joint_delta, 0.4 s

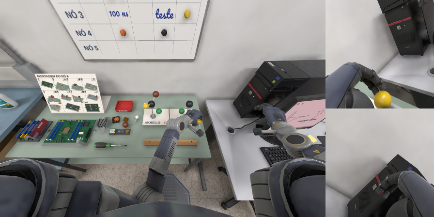R joints 107 92 -125 106 -46 -21 129, 433 -517 1023, 51 -23 -83, 83 -14 54, 53, tips 15 13 124, 24 81 125, 6 81 125, -10 41 66, -21 39 59. L joints 93 -33 -116 80 5 -42 -23, 452 -223 927, 13 -43 -89, -76 54 -37, 27, tips 15 -25 124, 24 -67 125, 7 -68 125, -10 -43 55, -22 -42 51. Torso joints 659. Base. Head 0 53. Camera 107 -3 1512, 61 0 -80, 0 -100 0

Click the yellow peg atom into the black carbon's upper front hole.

R500499500500499500500499i500500500r500500499l500500500 L526455519498526441261485t501485496i499507498m500508497r500500500l501500500 B500500500
